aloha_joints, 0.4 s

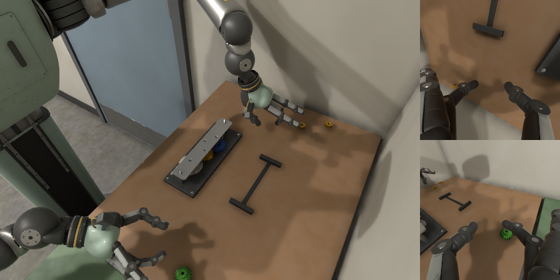R joints 6 32 -33 126 -16 -41 129, 547 -25 957, 75 54 -39, 58 -81 0, 44, tips 0 -32 145, 23 102 129, 0 30 147, -23 102 129. L joints 104 65 -117 102 -64 -19 135, 579 446 929, 36 19 -91, -91 -14 -38, 46, tips 0 35 145, 23 -98 133, 0 -29 147, -23 -103 129. Torso joints 747. Base. Camera 783 -139 1527, -39 53 -75, 83 55 -5
[1.824, 1.134, -2.048, 1.788, -1.120, -0.325, 2.360, 0.37, 0.000, 0.035, 0.145, 0.023, -0.098, 0.133, 0.000, -0.029, 0.147, -0.023, -0.103, 0.129, 0.112, 0.554, -0.570, 2.194, -0.284, -0.719, 2.245, 0.35, 0.000, -0.032, 0.145, 0.023, 0.102, 0.129, 0.000, 0.030, 0.147, -0.023, 0.102, 0.129, 0.747, 0.000, 0.000, 0.000]

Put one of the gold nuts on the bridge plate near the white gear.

[1.759, 1.167, -2.000, 1.751, -1.050, -0.396, 2.809, 0.34, 0.000, 0.031, 0.145, 0.023, -0.101, 0.131, 0.000, -0.029, 0.147, -0.023, -0.103, 0.128, 0.112, 0.554, -0.570, 2.194, -0.283, -0.718, 2.244, 0.36, 0.000, -0.032, 0.145, 0.023, 0.102, 0.129, 0.000, 0.030, 0.147, -0.023, 0.102, 0.129, 0.747, 0.000, 0.000, 0.000]
